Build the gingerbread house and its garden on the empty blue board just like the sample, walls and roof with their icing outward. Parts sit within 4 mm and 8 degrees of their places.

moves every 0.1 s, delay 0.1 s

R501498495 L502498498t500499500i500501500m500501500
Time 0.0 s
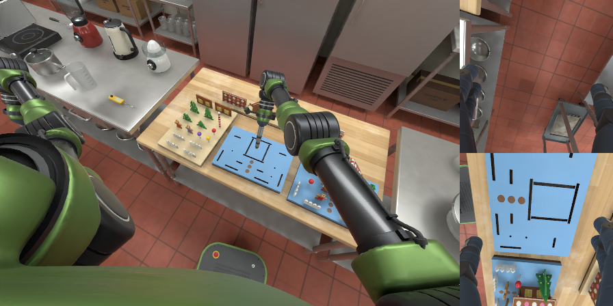C559 R534677385500600500526500597126t500425646i512574647m488574647e547594320 L323653368500600500474500403126t500575645i512426647m488426647e388599322

R501497497500503501500 L502497498499501499500t500491500i500509500m500509500
R502497499501508502500e505506498 L501494498498502498500t500488500i500512500m500512500
R503497501501515504500 L500492498497503497500t500489500i500511500m500511500
R504498502500521506500 L499490499497505497500t500489500i500511500m500511500
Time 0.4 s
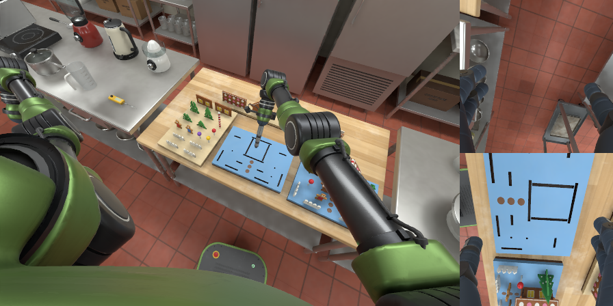C559 R534677386499600500531500595126t500425646i512574647m488574647e547594320 L323652368502600498473499404112t500565646i512436647m488436647e388598323

R505499502499527509500 L501490498497504497500t500489500i500511500m500511500
R507499501498532512500 L503491497498502498500t500489500i500511500m500511500
R509499498497535514500 L504493497498500499500t500489500i500511500m500511500
R511497494497535516500 Lt500489500i500511500m500511500
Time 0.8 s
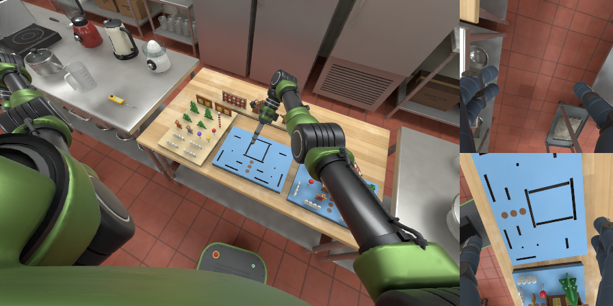C559 R535677388489599501559506581126t500425646i512574647m488574647e553600318 L322650368505600495469497405086t500552646i512449647m488449647e386590325

R514493487498534518500 Lt500489500i500511500m500511500
R517489479500531519500 L503498496t500489500i500511500m500511500
R520482468502529520500 Lt500489500i500512500m500512500
R524475456505527521500 Lt500488500i500512500m500512500
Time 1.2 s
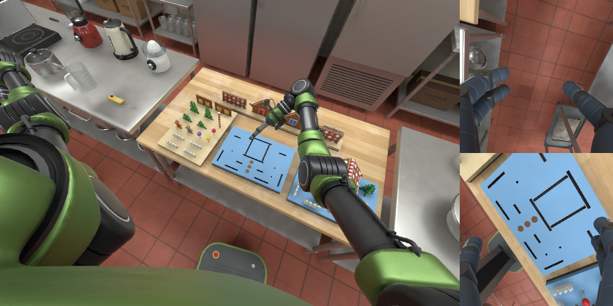C559 R539675384471596507582521553126t500425646i512574647m488574647e561620306 L322649368505600494470496405059t500539646i512462647m488462647e385587325

R527469446507525523500 L502498496t500488500i500512500m500512500
R529464438508523523500 Lt500488500i500512500m500512500
R530462434509521523500 Lt500493498i500506499m500506499
R530461433510520523500 Lt500497500i500502500m500502500
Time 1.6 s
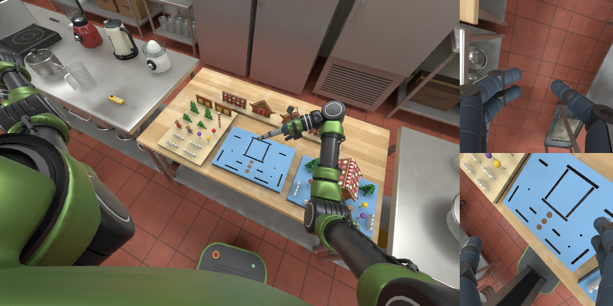C559 R547665368453585525587539531126t500425646i512574647m488574647e567642281 L322649368505600494470496405031t500524646i512476647m488476647e385588326

R530461433510519522500 Lt500494499i500504499m500504499
R529461434510519521500 Lt500486496i500511497m500511497
R529461434510519521500 Lt500498500i500502500m500502500
R529462434510519521500 Lt500504501
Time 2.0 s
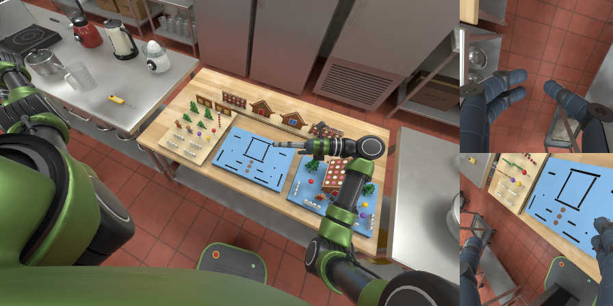C559 R556652347442568545580557518126t500425646i512574647m488574647e566653256 L322649368505600494470496405014t500515643i512483645m488483645e385587326

R528462435510519520500
R527464439510518519500
R524467444509516517500
R521473453508514515500
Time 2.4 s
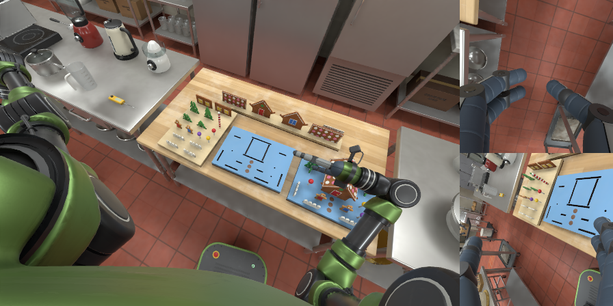C559 R565639327440548564568572509126t500425646i512574647m488574647e558656235 L323649368505600494470496405023t500521645i512480646m488480646e385587326

R516480464506511511500
R511488479504507507500
hold
hold
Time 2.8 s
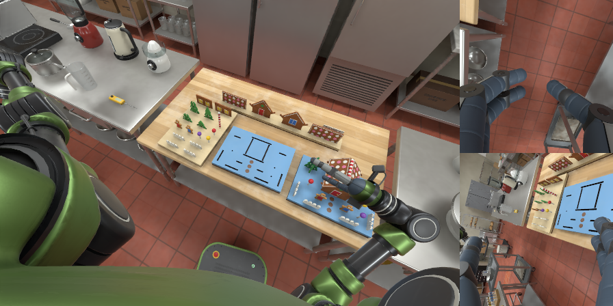C559 R569632317443537574560580506126t500425646i512574647m488574647e549656227 L323649368505600494470496405024t500521645i512480646m488480646e386587327

hold
hold
R501500498
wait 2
R502499497
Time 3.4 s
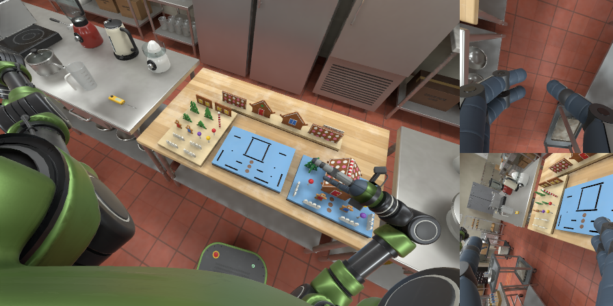C559 R570632316444536574560580506126t500425646i512574647m488574647e548656227 L323649368505600494470496405024t500521645i512480646m488480646e385587326

R502500496
hold
hold
hold
B500500498
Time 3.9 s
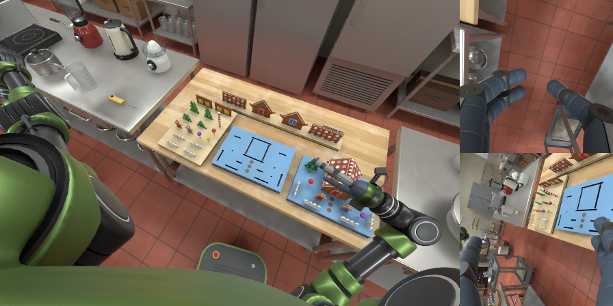C559 R570632315444536574560580506126t500425646i512574647m488574647e548656227 L323649368505600494470496405024t500521645i512480646m488480646e385587326

R501499499 B502500490
B504500476
B506500461
B508500448
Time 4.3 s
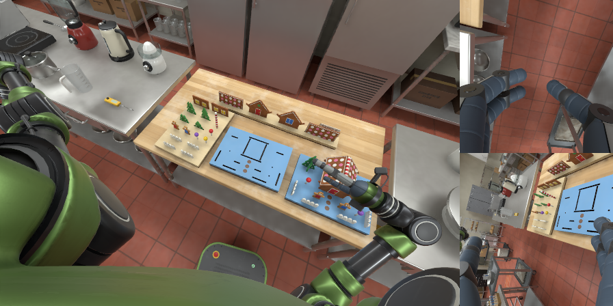C559 R570632316444536574560580507126t500425646i512574647m488574647e548656228 L323649369505600494470496405024t500521645i512480646m488480646e386587327

B510500438
B511499432
B512499430
B511500432
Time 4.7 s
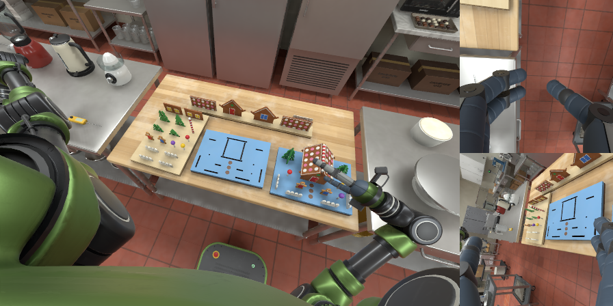C559 R570632316444536574560580506126t500425646i512574647m488574647e548656227 L323649368505600494470496405024t500521645i512480646m488480646e386587326

B510500436
B509500444
B507500455
B505500469
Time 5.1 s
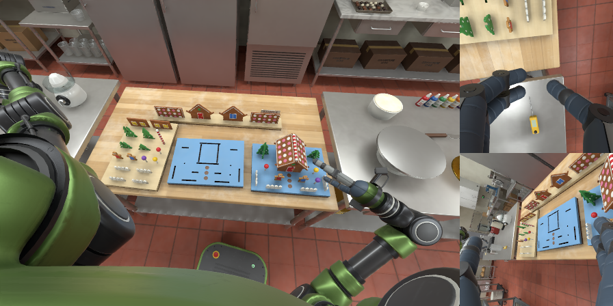C559 R570632315444536574560580506126t500425646i512574647m488574647e547656226 L323649368505600494470496405024t500521645i512480646m488480646e385587326

B503500484
hold
hold
hold
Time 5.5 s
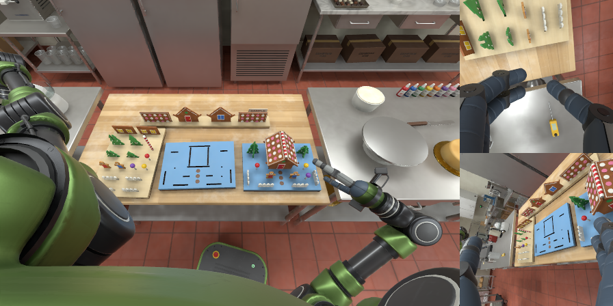C559 R570632315444536574560580506126t500425646i512574647m488574647e547656226 L322649368505600494470495405024t500521645i512480646m488480646e385587326

hold
hold
L503500498
L504509494
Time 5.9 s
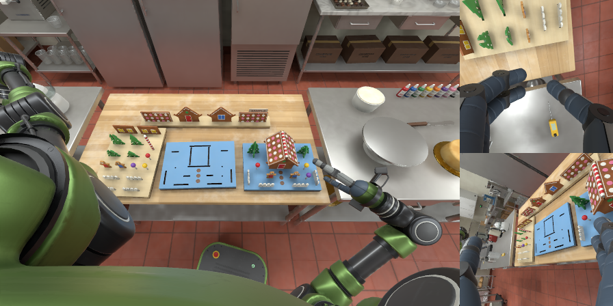C559 R570632316444536574560580506126t500425646i512574647m488574647e548656227 L323649368505600494470496405024t500521645i512480646m488480646e386587327

L505521489500500499500
L507535484500499498500
L510546479501498498500
L515557474502497499500
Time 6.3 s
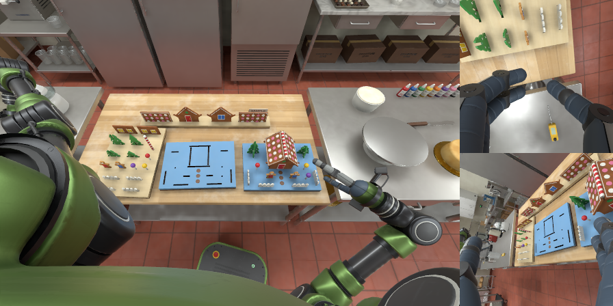C559 R570632316444536574560580506126t500425646i512574647m488574647e548656227 L324655366506600494470496405024t500521645i512480646m488480646e386593324

L520564470503496500500
L524567467503494501500
L526567464504492502500
L529566461504490502500
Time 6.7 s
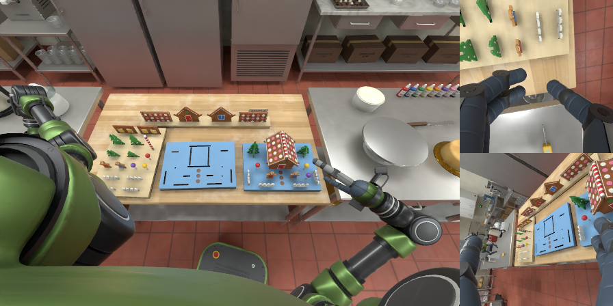C559 R570632316444536574560580506126t500425646i512574647m488574647e548656227 L329675358507600497474498403024t500521645i512480646m488480646e392613316

L531565461505489503500
L531564462505488503500
L530562465505488503500
L525556470505490502500
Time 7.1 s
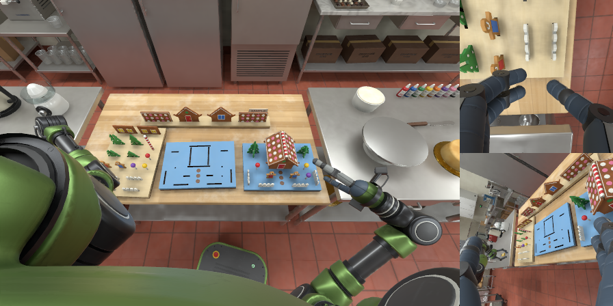C559 R570632316444536574560580506126t500425646i512574647m488574647e548656227 L338697346504600502486503401024t500521645i512480646m488480646e402632304

L520549477504493502500
L513540486503495502500
L508530492
L504518496
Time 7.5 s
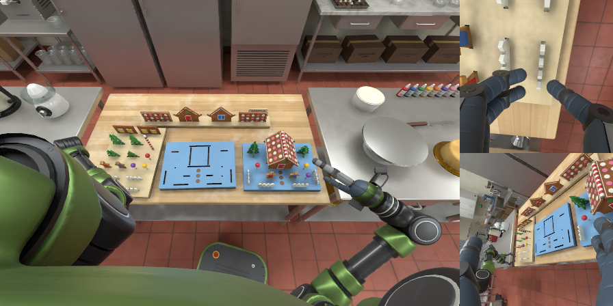C559 R570632316444536574560580506126t500425646i512574647m488574647e548656227 L345715338501600507495507400024t500521645i512480646m488480646e409641296

hold
hold
hold
hold
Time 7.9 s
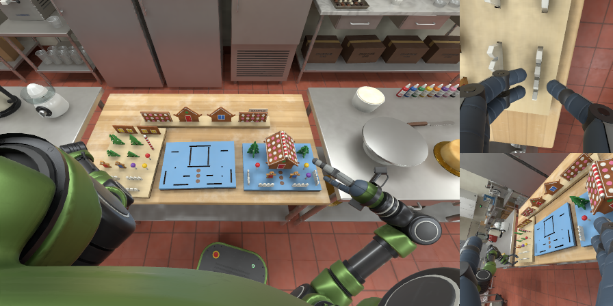C559 R570632316444536574560580506126t500425646i512574647m488574647e548656227 L346720337500600508496508400024t500521645i512480646m488480646e410641295

hold
hold
hold
L501498498
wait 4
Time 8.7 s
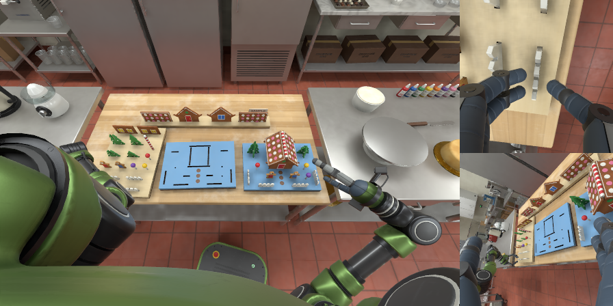C559 R570632316444536574560580506126t500425646i512574647m488574647e548656227 L346719337500600508496508400024t500521645i512480646m488480646e410641295

L500506500
L500514500
L499518500
L499518500
L500512500500500500500
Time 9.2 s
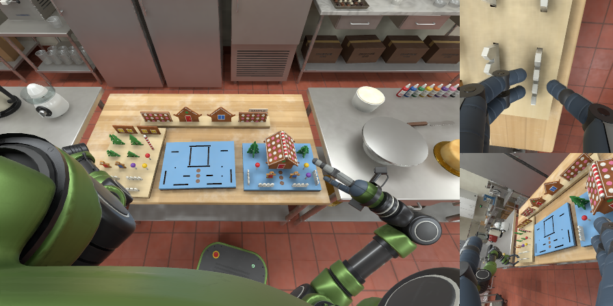C559 R570632316444536574560580506126t500425646i512574647m488574647e548656227 L346723337500600508496508400024t500521645i512480646m488480646e409640296

hold
L501501499
Lt500496500i500504500m500504500
Li500505500m500505500
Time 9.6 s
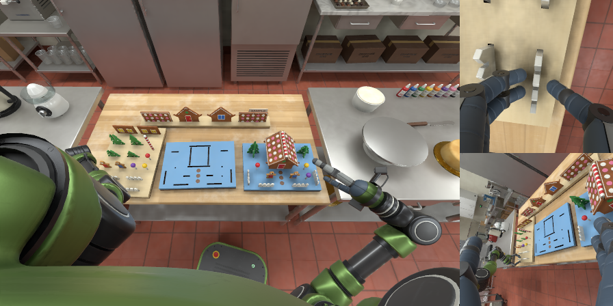C559 R570632316444536574560580506126t500425646i512574647m488574647e548656227 L346726337500600508496508400024t500521645i512480646m488480646e407639297

Lt500496500i500505500m500505500
Lt500496500i500505500m500505500
Lt500496500i500505500m500505500
Lt500496500i500505500m500505500
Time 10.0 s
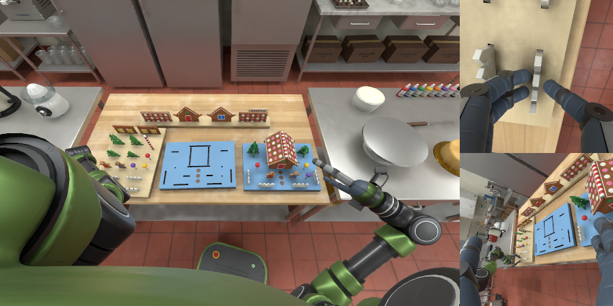C559 R570632316444536574560580506126t500425646i512574647m488574647e548656227 L346726337500600508496508400014t500516645i512485647m488485647e407639297

Lt500496500i500505500m500505500
Lt500496500i500505500m500505500
Lt500496500i500505500m500505500
Lt500497499i500503499m500503499
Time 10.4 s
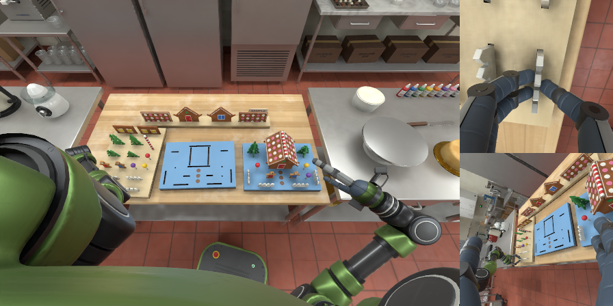C559 R570632316444536574560580506126t500425646i512574647m488574647e548656227 L346726337500600508496508400004t500512646i512491647m488491647e407639297

Lt500491495i500507496m500507496
Lt500486492i500511494m500511494
L500498499t500485492i500511494m500512494
L500493499t500486494i500511495
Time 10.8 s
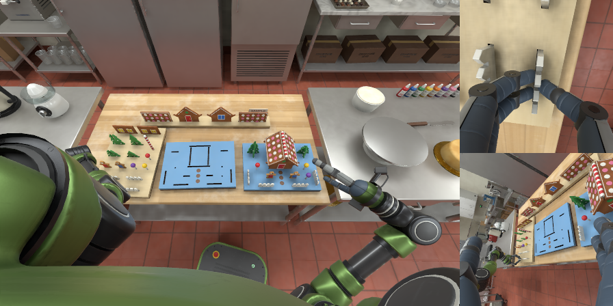C559 R570632316444536574560580506126t500425646i512574647m488574647e548656227 L346726337500600508496508400001t500510644i512492646m488492646e407639297

L501487498
L501482498
L501480498
L501485499
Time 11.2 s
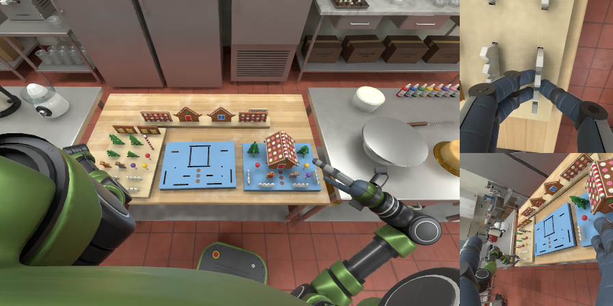C559 R570632316444536574560580506126t500425646i512574647m488574647e548656227 L346723337500600508496508400001t500510644i512492646m488492646e408640296

hold
hold
hold
hold
L504490499502497501500
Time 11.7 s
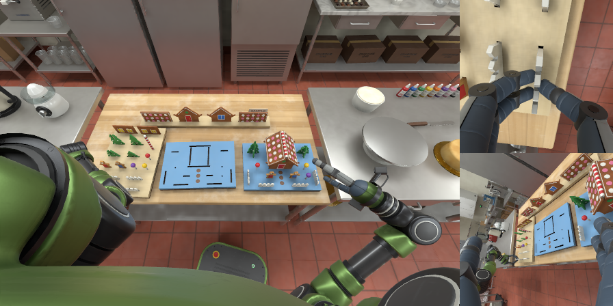C559 R570632316444536574560580506126t500425646i512574647m488574647e548656227 L346720337500600508496508400001t500510644i512492646m488492646e409641296

L510483501504493501500
L518479502508488503500
L527480504512483504500
L535483505517477505500
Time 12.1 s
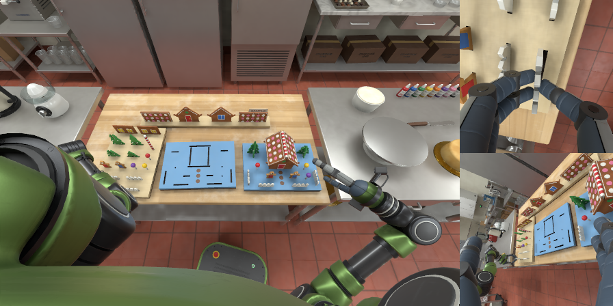C559 R570632316444536574560580506126t500425646i512574647m488574647e548656227 L349715338497599513505513401001t500510644i512492646m488492646e413643293

L541485506519473505500
L544488507520471504500
L545490507518470503500
L547494508515468501500
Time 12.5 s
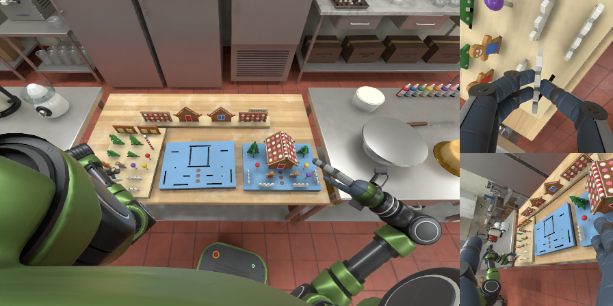C559 R570632316444536574560580506126t500425646i512574647m488574647e547656227 L362711341485594530532534412001t500510644i512492646m488492646e426651282

L548496509512466498500
L549498510508465495500
L550499510505465493500
L550501511502465491500
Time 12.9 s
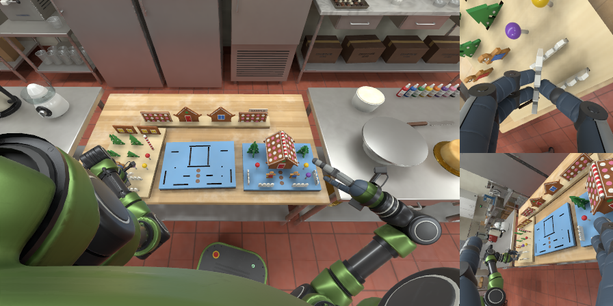C559 R570632316444536574560580506126t500425646i512574647m488574647e547656227 L377709345473590534563543435001t500510644i512492646m488492646e437655274

L549503511499466489500
L550505512496466486500
L550506512493467483500
L550508512491469482500
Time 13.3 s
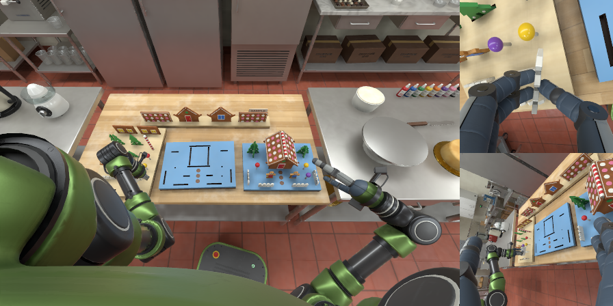C559 R570632316444536574560580506126t500425646i512574647m488574647e547656227 L393711349473594522587533464001t500510644i512492646m488492646e441656272

L548509512490472482500
L543513511490476484500
L536516509492480487500
L525519505495486491500
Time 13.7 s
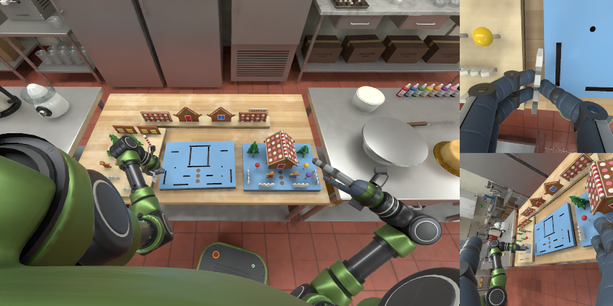C559 R570632316444536574560580506126t500425646i512574647m488574647e547656227 L409715353488599504599513491001t500510644i512492646m488492646e440655276

L515518503497491494500
L507512500
hold
L501502499
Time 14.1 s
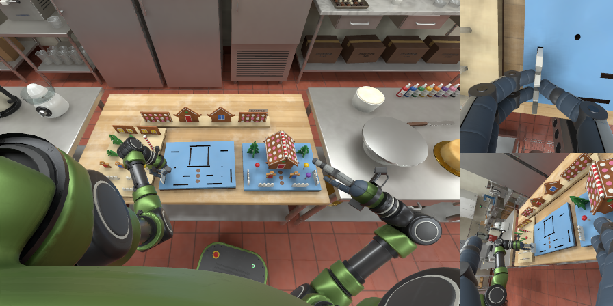C559 R570632316444536574560580506126t500425646i512574647m488574647e547656227 L414720354494600499600506501001t500510644i512492646m488492646e440655278

hold
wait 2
L499500499
hold
L499501499
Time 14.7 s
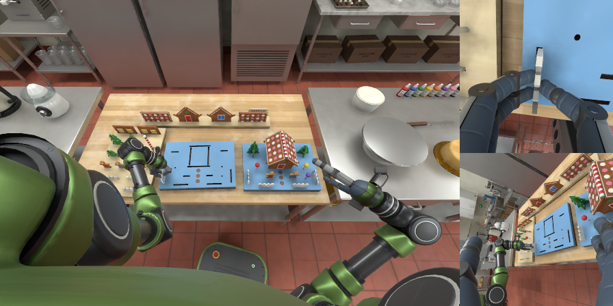C559 R570632316444536574560580506126t500425646i512574647m488574647e547656227 L414721354494600499600506502001t500510644i512492646m488492646e440655278

L499501499
L499502499
L500502499
L500503499
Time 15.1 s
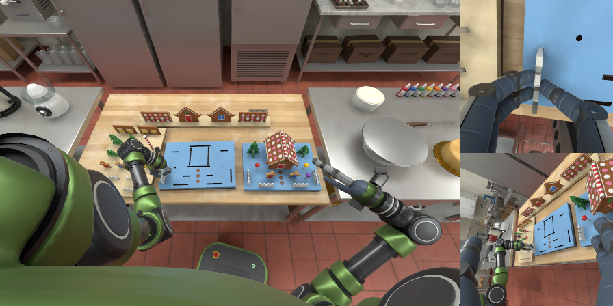C559 R570632316444536574560580506126t500425646i512574647m488574647e547656227 L414721354494600499600506502001t500510644i512492646m488492646e440655278

L500504499
hold
hold
hold
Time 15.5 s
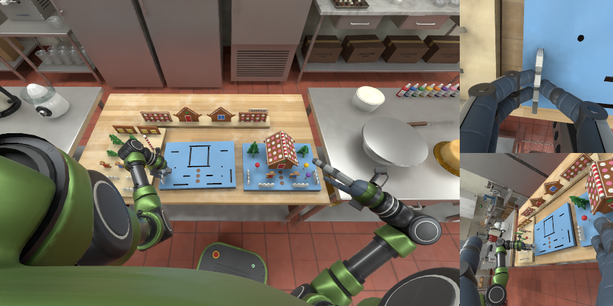C559 R570632316444536574560580506126t500425646i512574647m488574647e547656227 L414722354494600499600506502001t500510644i512492646m488492646e439655278

hold
L501504499
L501508499t500490496i500509496m500509496
L500508499t500497499i500503499m500503499
Lt500501500i500499500m500499500
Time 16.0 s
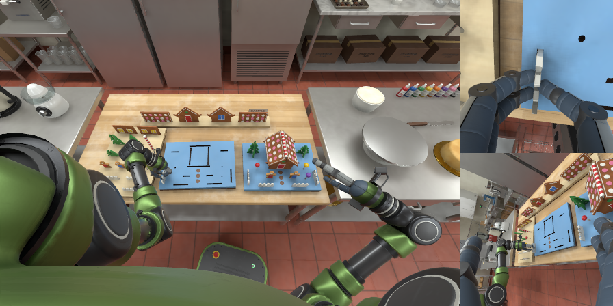C559 R570632316444536574560580506126t500425646i512574647m488574647e547656227 L414724354494600499600506502001t500510645i512492646m488492646e439655278

L500501499t500502500i500498500m500498500
Lt500503500i500497500m500497500
Lt500504500i500496500m500496500
Lt500509500i500491500m500491500
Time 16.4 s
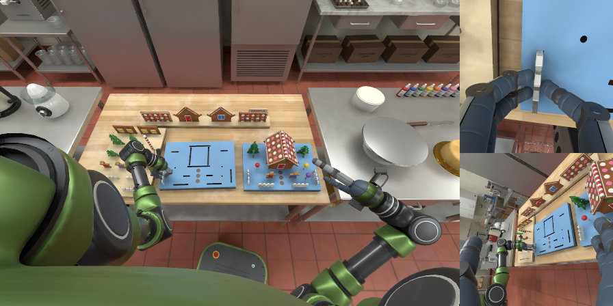C559 R570632316444536574560580506126t500425646i512574647m488574647e547656227 L414725354494600499600506502007t500513645i512489646m488489646e439654279

Lt500507500
Lm500494500
hold
L500497499
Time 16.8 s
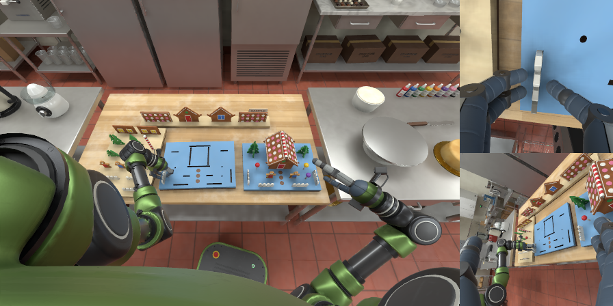C559 R570632316444536574560580506126t500425646i512574647m488574647e547656227 L414725354494600499600506502023t500521645i512481646m488481646e439654279

L500489499
L499480498500498500500
L495474497500493499500
L489474495499486498500
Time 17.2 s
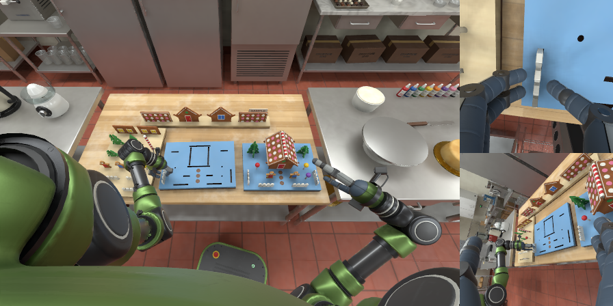C559 R570632316444536574560580506126t500425646i512574647m488574647e547656227 L414721354494600499600506503023t500521645i512480646m488480646e439655278

L482478493498479498500
L476483491498473497500
L471488488497468497500
L468491486497465497500
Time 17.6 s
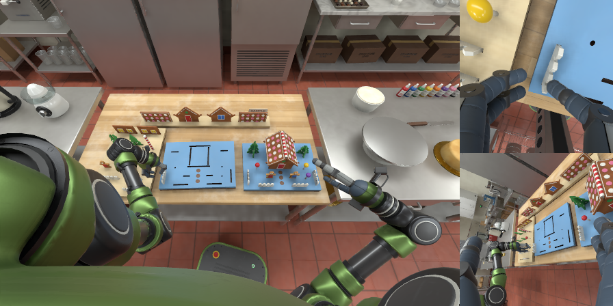C559 R570632316444536574560580507126t500425646i512574647m488574647e547656227 L408714352498600496596503527023t500521645i512480646m488480646e439655277

L465494485496463498500
L464496484496463498500
L464498484496462498500
L464499483496462498500
